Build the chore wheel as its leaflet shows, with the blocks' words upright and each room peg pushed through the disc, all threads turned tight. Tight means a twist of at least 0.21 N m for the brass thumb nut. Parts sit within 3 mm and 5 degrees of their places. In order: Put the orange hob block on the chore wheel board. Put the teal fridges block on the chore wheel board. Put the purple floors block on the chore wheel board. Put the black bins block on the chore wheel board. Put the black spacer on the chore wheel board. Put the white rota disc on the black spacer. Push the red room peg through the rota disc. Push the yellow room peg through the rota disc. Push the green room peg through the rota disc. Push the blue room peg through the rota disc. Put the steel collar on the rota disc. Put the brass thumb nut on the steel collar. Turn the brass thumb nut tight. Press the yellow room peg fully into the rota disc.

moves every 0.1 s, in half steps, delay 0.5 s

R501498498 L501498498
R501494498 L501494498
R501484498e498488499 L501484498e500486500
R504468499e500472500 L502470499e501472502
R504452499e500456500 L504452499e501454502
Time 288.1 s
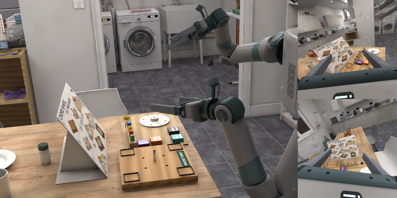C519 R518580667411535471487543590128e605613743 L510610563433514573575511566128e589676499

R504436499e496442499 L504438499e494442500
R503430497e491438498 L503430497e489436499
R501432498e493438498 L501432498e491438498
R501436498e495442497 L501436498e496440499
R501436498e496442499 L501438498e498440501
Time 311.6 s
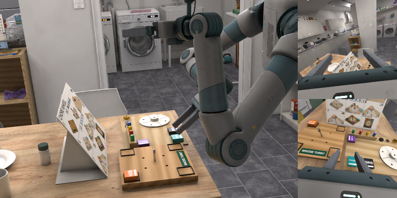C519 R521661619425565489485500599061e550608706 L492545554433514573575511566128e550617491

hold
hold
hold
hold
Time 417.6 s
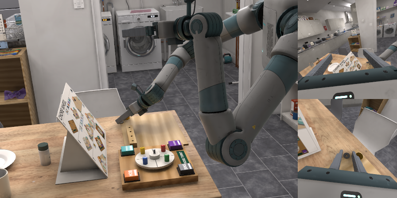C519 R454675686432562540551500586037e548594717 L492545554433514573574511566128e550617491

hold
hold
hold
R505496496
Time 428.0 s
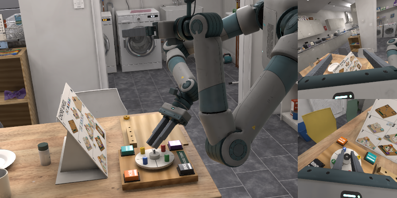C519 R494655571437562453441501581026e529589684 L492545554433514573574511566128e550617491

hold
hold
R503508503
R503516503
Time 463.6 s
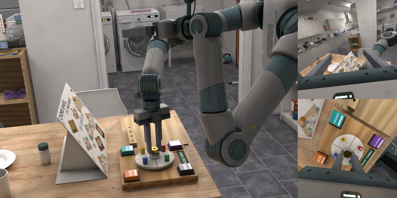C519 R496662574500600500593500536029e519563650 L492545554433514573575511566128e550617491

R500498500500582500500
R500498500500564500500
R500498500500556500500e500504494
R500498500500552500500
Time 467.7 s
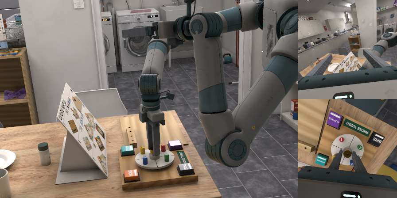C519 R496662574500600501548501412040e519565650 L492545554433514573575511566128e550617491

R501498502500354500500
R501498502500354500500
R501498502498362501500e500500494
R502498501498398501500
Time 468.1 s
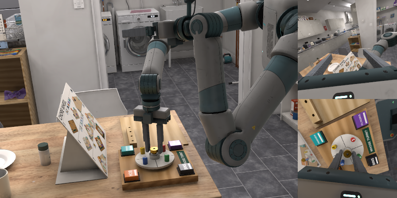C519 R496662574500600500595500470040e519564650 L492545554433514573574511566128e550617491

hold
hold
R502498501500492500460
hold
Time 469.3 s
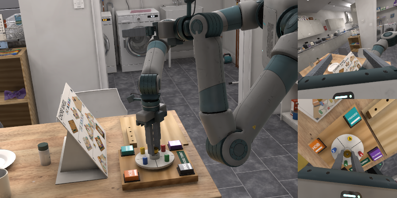C519 R496662574500600500560499580029e519563649 L492545554433514573575511566128e550617491

R501498502502644499500e501504496
R501498502502646499500
R501498502502646499500
R502498501502646499500e501504498
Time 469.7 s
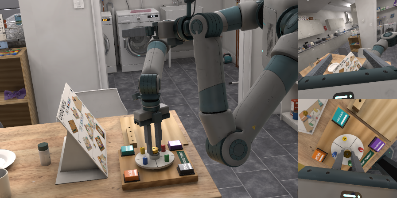C519 R496662574500600500588500547029e519564650 L492545554433514573574511566128e550617491

R502498501502646499500
R502498501502646499500
R502498501502646499500e502508493
R502498501502646499500
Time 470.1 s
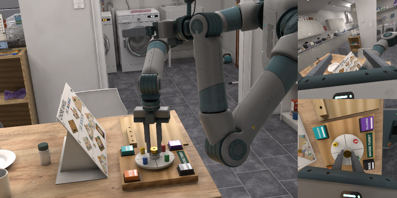C519 R496662574500600500596500472029e519564650 L492545554433514573574511566128e550617491

R502498501502646499500
R502498501502646499500e501506498
R502498501502642499500
R502498501502622499500
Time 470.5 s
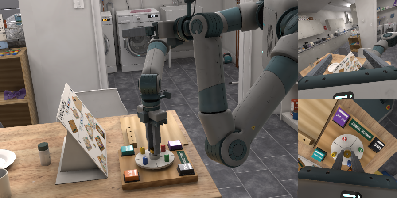C519 R496662574500600500548500413029e519565650 L492545554433514573575511566128e550617491

R502498501502598499500
R502498501502580499500
R502498501500566500500e500504494
R502498501500548500500
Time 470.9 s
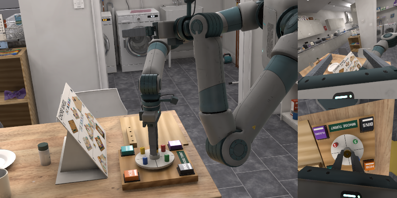C519 R496662574500600500473500404029e519566651 L492545554433514573575511566128e550617491

hold
hold
hold
hold
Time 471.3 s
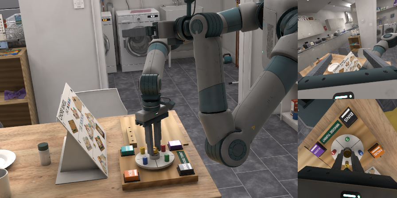C519 R496662574499600500427500432029e519567651 L492545554433514573575511566128e550617491

hold
R502498501499510498500
R502498501499518498500
R502498501500528500500
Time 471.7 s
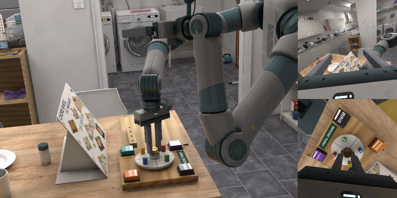C519 R496662574499600500417500444029e519566651 L492545554433514573574511566128e550617491

R502498501500530500500
R502498501500524500500
hold
hold
hold
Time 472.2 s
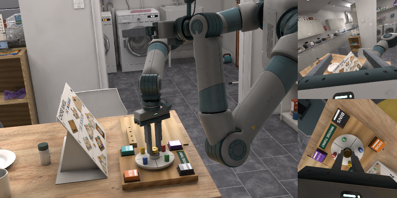C519 R496662574499600500415500447029e519567651 L492545554433514573575511566128e550617491

hold
R502498501500502500513
hold
hold
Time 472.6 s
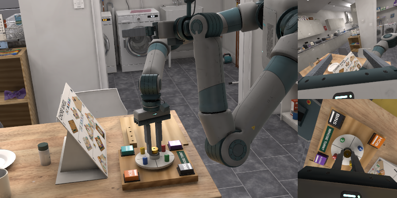C519 R496662574499600500410500457029e519567651 L492545554433514573575511566128e550617491

hold
R501494502
R501482502
R501464502
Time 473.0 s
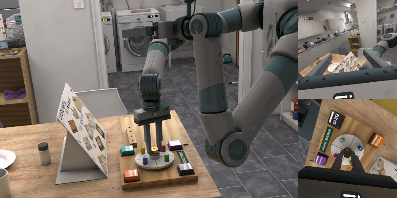C519 R496662574500600500409500458042e519567651 L492545554433514573574511566128e550617491

R500442506497500503500
R498426513495500510500e493448533
R490416532486500525500
R487410549476500538500
R485412563470500546500
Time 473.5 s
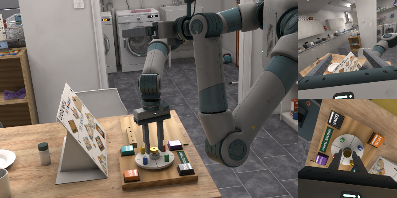C519 R496661574500600500409500459042e519567651 L492545554433514573574511566128e550617491

R486418568468500547500
R492430565474500539500e521484631
R496444557481500528500e523510610 Le498502499
R497458547488500518500e521516579
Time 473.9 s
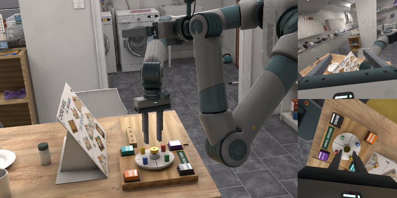C519 R495650576492600496409491459042e518560656 L492545554433514573575511566128e550617491

R498468536
hold
R501492512
hold
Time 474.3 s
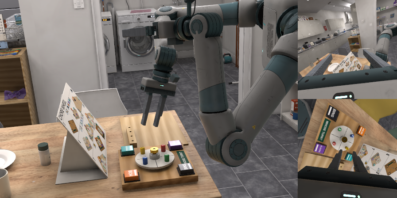C519 R493638586469593481415464462042e520553678 L492545554433514573575511566128e550617491

R501498504
hold
hold
hold
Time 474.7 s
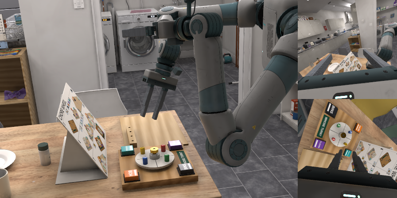C519 R493634591464590477417458464042e522554689 L492545554433514573575511566128e550617490

R499504496502496499500
R493512490508486498497
R489524484520460498500
R489532484534432496497
R491536484543410496500e482468428
R492536486546396493497e481468420
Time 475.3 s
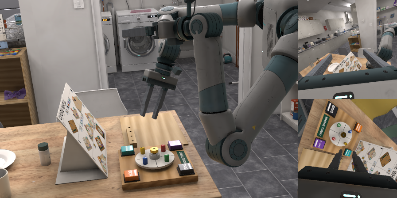C519 R492634592464591478417458464042e523554689 L492545554433514573575511566128e550617490

R492536486543388492500e484480421
R492538488541384490497e486496423
R492538488534382488500e489506426
R492538488530380487500
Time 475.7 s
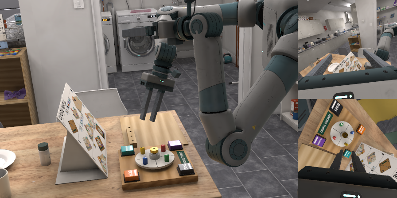C519 R491637590469593480424463447036e521553685 L492545554433514573574511566128e550617490

R492536488525380487500
R492538486521382486500
R492538486515396485500
R492540486509416487500
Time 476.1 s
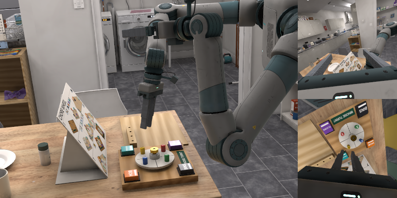C519 R489643587482598489465483408030e519549673 L492545554433514573574511566128e550617490

R493538490504444493500e500538458
R493534491e501530468
Re500516479
R498510499500496500500
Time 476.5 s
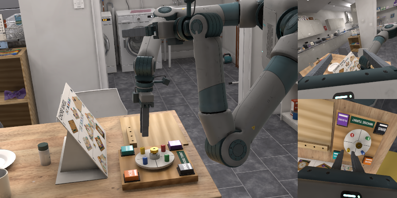C519 R487649585494600497527499404030e518552663 L492545554433514573574511566128e550617490

hold
hold
hold
hold
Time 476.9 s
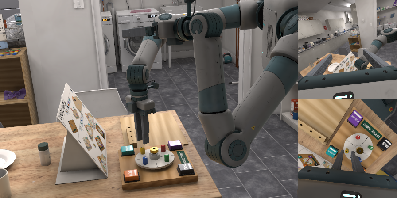C519 R486656583500600500560500420030e518558656 L492545554433514573574511566128e550617490

R502510501
R502524501
R502538501
R502542501
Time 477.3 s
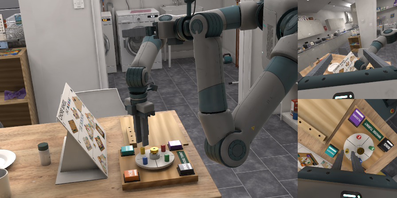C519 R485657583501600500561500421030e518559655 L492545554433514573574511566128e549617490

R502538501
R502532501
hold
hold
R501502502
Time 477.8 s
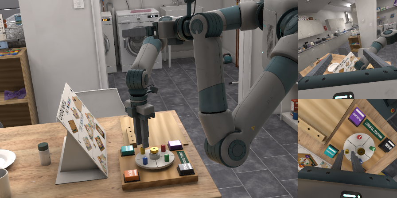C519 R485660582501600500561500421030e518561654 L492545554433514573574511566128e549617490

hold
R501498502500500500470
hold
R502498501
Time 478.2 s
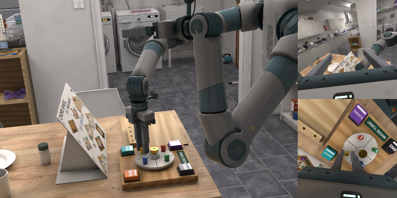C519 R485666582501600500561500421030e519565653 L492545554433514573574511566128e549617490

hold
hold
hold
hold
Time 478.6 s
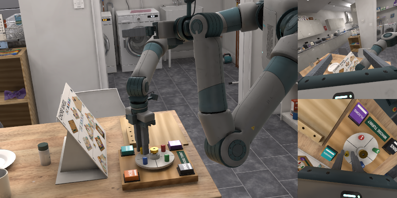C519 R485667582501600500561500421017e519565653 L492545554433514573574511566128e549617490

hold
R502498501500500500514
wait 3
R502488501
R502472501
R503450503497500505500
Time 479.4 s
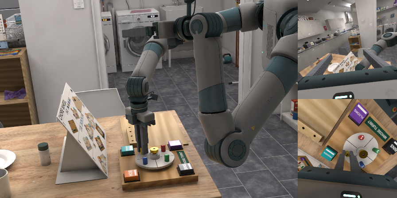C519 R485667582501600500561500421030e519565653 L492545554433514573574511566128e549617490

R505432505494500514500e493446535
R509426508487500529500e495432564
R513426511479500543500e498430580
R521432515472500554500e503436597
R527436515467500559500e510460599 Le501502502
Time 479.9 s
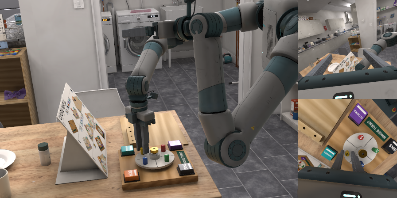C519 R485665582501600500561500421031e519565653 L492545554433514573575511566128e549617490

R531438514466500562500e514492598 Le501502502
R535440513466500562500e516524593
R537440514467498559500e519546582
R542442515471498552500e519550574
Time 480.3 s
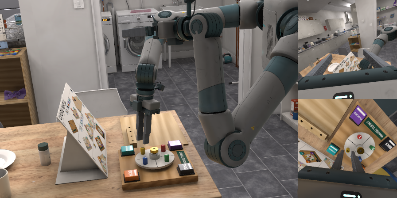C519 R486654583485599494561505421031e518555661 L492545554433514573575511566128e549617490

R540448518478500538500e517540558
R536458517486500523500
R527472513
R517484508497500505500
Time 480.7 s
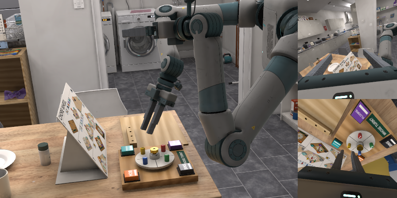C519 R490645586454586478559511420031e519551677 L492545554433514573575511566128e550617490

hold
hold
hold
hold
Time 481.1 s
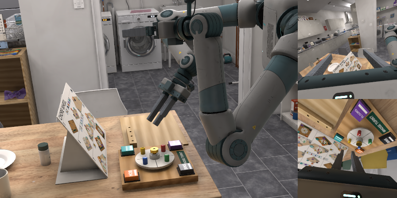C519 R496638588438572468557513419031e522558686 L492545554433514573575511566128e550617490

hold
hold
hold
hold
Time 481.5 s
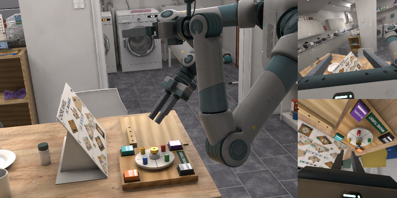C519 R498636589437571468557513419031e522558688 L492545554433514573575511566128e550617490

hold
hold
hold
hold
